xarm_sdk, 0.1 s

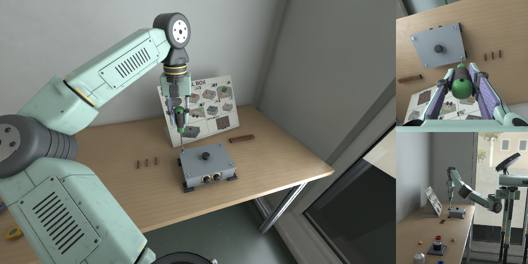R 655 -73 234, 1 0 -100, 22 97 0, 30. Base. Head -16 37. Camera 240 -23 490, 77 -21 -61, -27 -96 0
arm.set_servo_cartesian([654.9, -73.2, 233.6, 179.9, 0.3, 167.1])
arm.set_gripper_position(216)
base.move(0.0, 0.0, 0.0)
head.move(-15.6, 37.4)

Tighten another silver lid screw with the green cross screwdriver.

arm.set_servo_cartesian([655.2, -74.3, 239.5, 180.2, 0.2, 184.9])
arm.set_gripper_position(0)
base.move(0.0, -0.1, 0.0)
head.move(-15.5, 37.4)
